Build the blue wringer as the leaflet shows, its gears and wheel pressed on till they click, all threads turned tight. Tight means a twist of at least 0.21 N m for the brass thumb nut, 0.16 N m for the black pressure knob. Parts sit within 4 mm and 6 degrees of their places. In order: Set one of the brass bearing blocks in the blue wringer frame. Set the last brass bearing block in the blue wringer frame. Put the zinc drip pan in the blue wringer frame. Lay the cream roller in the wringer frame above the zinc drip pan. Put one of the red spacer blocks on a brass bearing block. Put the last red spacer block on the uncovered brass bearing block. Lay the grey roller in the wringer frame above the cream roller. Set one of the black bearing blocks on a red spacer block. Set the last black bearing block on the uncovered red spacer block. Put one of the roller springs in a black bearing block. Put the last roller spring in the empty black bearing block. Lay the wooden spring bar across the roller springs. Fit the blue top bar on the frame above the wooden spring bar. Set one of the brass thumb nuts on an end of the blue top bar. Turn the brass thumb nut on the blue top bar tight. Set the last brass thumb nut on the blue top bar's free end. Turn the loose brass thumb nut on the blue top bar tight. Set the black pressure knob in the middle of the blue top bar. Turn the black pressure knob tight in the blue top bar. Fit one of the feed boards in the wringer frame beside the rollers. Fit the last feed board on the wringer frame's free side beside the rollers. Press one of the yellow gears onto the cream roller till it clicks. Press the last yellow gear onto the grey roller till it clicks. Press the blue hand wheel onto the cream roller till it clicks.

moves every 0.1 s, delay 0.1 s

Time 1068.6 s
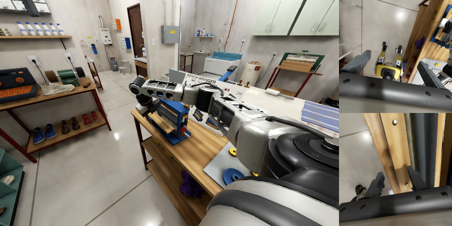C534 R477595372525595519575469559056e531546337 L435495293500600500577500564110e436472229 E460534

R493455495e495465502
R496450497e497459500
R497451497e496459498
R498458498e497462496
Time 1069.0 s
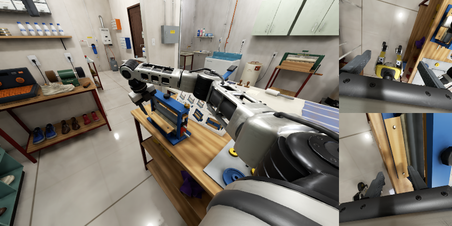C534 R474577370525595519575469559056e528533337 L436495293500600500577500564110e436472229 E460534

R498470499e498471495
R499482500e497483497
R499492500e499492498
R500498500
